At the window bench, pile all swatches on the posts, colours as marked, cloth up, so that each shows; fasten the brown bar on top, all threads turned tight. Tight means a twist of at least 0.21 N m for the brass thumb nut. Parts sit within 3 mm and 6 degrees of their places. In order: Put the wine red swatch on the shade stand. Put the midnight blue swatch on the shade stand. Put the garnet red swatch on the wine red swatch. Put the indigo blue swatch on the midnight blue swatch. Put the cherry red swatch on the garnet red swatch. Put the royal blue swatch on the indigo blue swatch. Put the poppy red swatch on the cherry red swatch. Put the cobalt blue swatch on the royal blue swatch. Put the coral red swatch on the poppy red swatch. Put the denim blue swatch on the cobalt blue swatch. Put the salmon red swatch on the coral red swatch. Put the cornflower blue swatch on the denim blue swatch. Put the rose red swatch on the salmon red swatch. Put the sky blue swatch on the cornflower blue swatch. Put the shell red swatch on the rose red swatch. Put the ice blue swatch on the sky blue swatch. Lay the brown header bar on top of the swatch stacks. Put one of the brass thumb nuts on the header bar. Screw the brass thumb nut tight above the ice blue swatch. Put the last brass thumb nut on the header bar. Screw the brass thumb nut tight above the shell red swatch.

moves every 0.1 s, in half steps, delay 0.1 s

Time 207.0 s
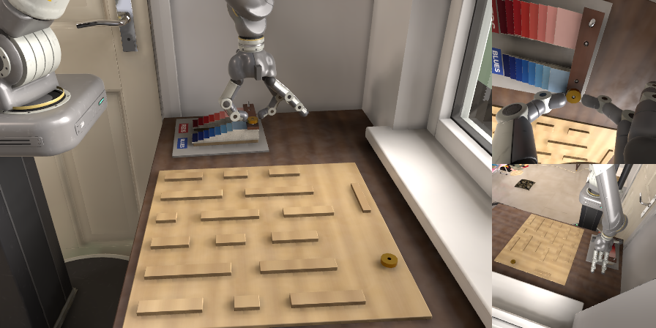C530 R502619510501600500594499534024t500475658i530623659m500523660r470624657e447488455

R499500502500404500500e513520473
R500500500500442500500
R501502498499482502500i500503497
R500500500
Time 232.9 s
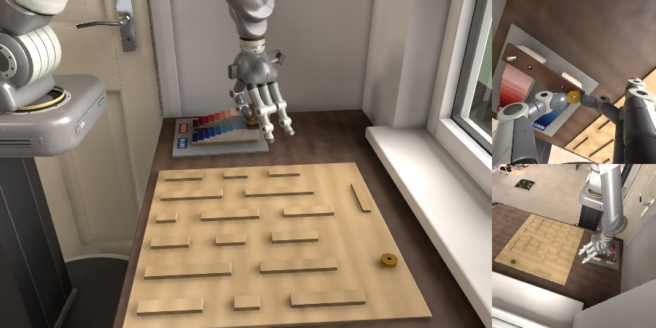C530 R502619510500600500552500415020t500477658i530603673m500520660r470601673e444485464

R498500499498604499500r500495502
R498500499498604499500e489492526
R498500499500602500500
R498500499500596500500
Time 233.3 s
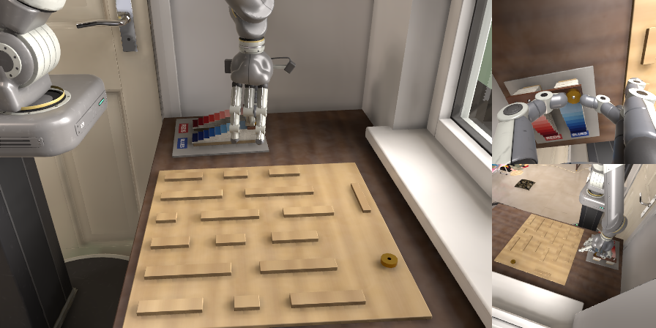C530 R502620510500600500475500403020t500477658i530603673m500520660r470595676e442483471

R500500500500560500500
R500500500500520500500
hold
hold
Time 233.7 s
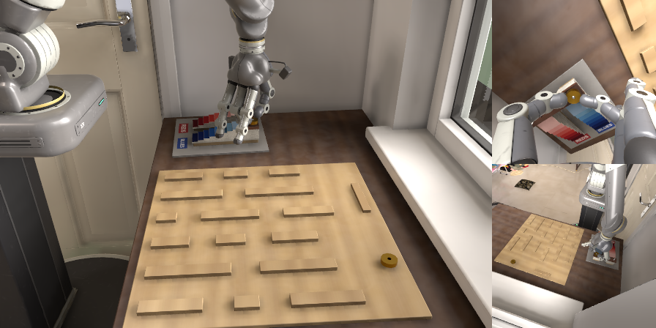C530 R502620510499600500442500419020t500477658i530603673m500520660r470595676e441482474

Rt500503499i500503499m500495498
R500500500500492500500t500499500i500501500m500499500
R500500500500454500500t500498500m500502500
R500500500500416500500t500497500m500503500
R501500498500400500500t500498500e512506470
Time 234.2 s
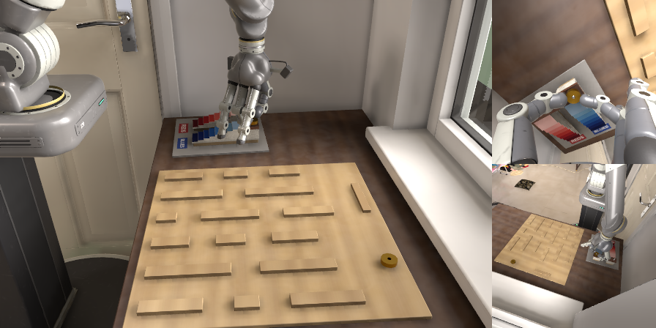C530 R502619510499600500448500415020t500477658i530605672m500520660r470595676e441482473

R500500500500396500500i500509494r500514493
R500500500500396500500i500512492r500517491
R500500500500396500500i500516488r500517490e512512468
R502498501500396500500i500510492r500516489
